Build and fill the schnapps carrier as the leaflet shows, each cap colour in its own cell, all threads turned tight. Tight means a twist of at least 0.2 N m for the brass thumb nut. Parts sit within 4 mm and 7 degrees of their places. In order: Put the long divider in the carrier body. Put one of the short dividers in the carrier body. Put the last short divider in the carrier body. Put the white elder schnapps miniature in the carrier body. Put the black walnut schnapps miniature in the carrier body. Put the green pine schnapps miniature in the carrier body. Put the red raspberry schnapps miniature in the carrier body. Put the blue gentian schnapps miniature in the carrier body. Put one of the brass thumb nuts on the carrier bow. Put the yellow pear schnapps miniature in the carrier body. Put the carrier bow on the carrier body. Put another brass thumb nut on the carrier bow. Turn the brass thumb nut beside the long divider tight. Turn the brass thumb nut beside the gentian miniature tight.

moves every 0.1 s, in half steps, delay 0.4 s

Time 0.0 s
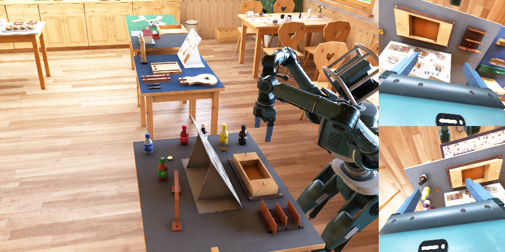C528 R594690658500600500518500402110e631648722 L578687581501600500519500402110e639645538

hold
R500496500 L500496500
R500486500e500486500 L500486500e500486500
R500472500e500470500 L500472500e500470500
R500462500e500460500 L500462500e500460500
R500452500e499458498 L500452500e500458503
R500448500e500456497 L500448500e500458503
R500456500e502458499 L500456500e500458500
R500460500e500460500 L500462500e500460500
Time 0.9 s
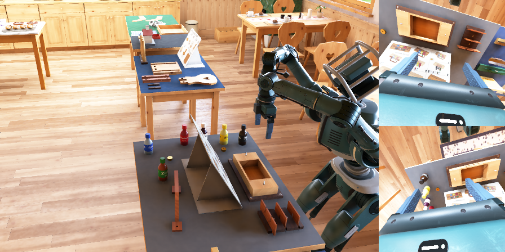C528 R594685658500600500518500402110e631645722 L578682580500600500519500402110e639642538

R500462500e500462500 L500462500e500460500
R500460500e500460500 L500460500e500460500
R500460500e500460500 L500460500e500460500
R500462500e500460500 L500460500e500460500
R500462500e500460500 L500460500e500460500
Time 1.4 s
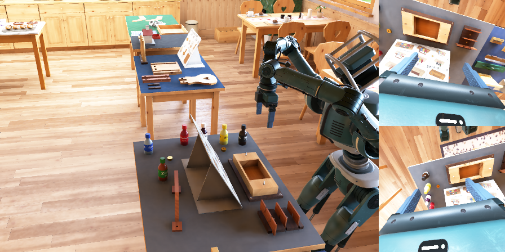C528 R594672658500600500518500402110e631633722 L578670581500600500519500402110e639631538

R500460500e500460500 L500460500e500460500
R500460500e500460500 L500462500e500460500
R500462500e498462501 L500464500e499460498
R500472500e500462503 L500470500e499462496
R500484500e500474503 L500482500e499474496
